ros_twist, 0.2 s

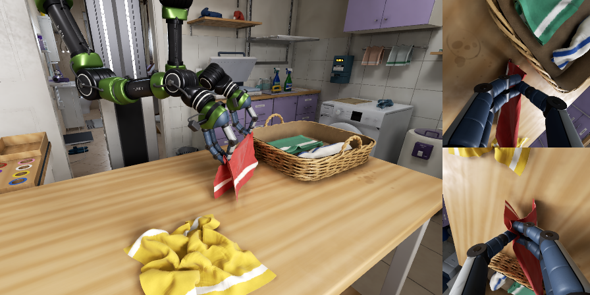R 622 141 1010, 23 20 -95, -86 -41 -30, 0, tips 0 -7 144, 12 2 146, -12 3 146. L 464 329 1012, 24 21 -95, 73 61 32, 0, tips 0 8 143, 12 -1 145, -12 0 145. Base. Camera 1123 -159 1263, -81 46 -36, 50 87 0

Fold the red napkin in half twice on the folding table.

right_twist: {linear: {x: -0.050, y: -0.045, z: -0.026}, angular: {x: 0.02, y: -0.03, z: 0.01}}
right_gripper: {position: 0.000}
right_thumb: {thumb_x: 0.000, thumb_y: 0.000, thumb_z: 0.000}
right_index: {index_x: 0.000, index_y: 0.000, index_z: 0.000}
right_middle: {middle_x: 0.000, middle_y: 0.000, middle_z: 0.000}
left_twist: {linear: {x: -0.051, y: -0.045, z: -0.026}, angular: {x: 0.02, y: -0.04, z: -0.02}}
left_gripper: {position: 0.000}
left_thumb: {thumb_x: 0.000, thumb_y: 0.000, thumb_z: 0.000}
left_index: {index_x: 0.000, index_y: 0.000, index_z: 0.000}
left_middle: {middle_x: 0.000, middle_y: 0.000, middle_z: 0.000}
cmd_vel: {linear: {x: 0.000, y: 0.000}, angular: {z: 0.00}}
